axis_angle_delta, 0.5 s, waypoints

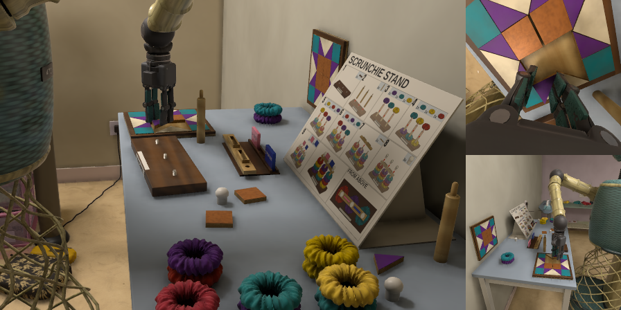R 369 354 47, 0 0 -100, 89 -47 0, 34. Base. Camera 586 -1036 474, -1 93 -36, 100 2 3

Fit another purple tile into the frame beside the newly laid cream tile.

position: 0.2 -0.1 -0.1; gripper: 3.0
base: 0.0 0.0 0.0
